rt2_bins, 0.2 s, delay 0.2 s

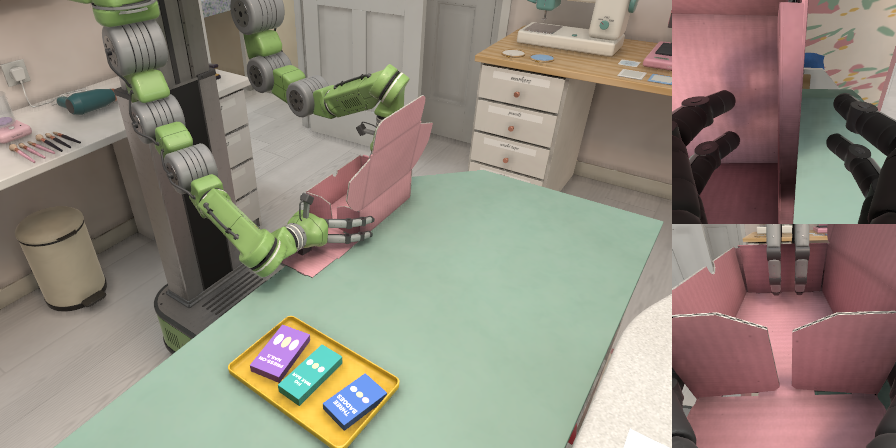R 559 -77 835, -1 99 -17, 100 1 0, 126, tips 18 -88 137, 18 89 137, -18 89 137, -18 -88 138. L 564 124 831, -1 2 -100, 0 100 2, 74, tips 18 45 147, 18 -45 147, -18 -45 146, -18 45 146. Base. Camera 1199 -888 1517, -51 64 -57, 79 61 -3

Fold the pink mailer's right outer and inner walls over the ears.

0 128 128 128 128 128 128 1 128 128 128 128 128 128 128 128 128 128 128 128 131 126 128 131 128 128 105 128 128 128 128 128 128 128 128 128 128 128 128 128 128 128
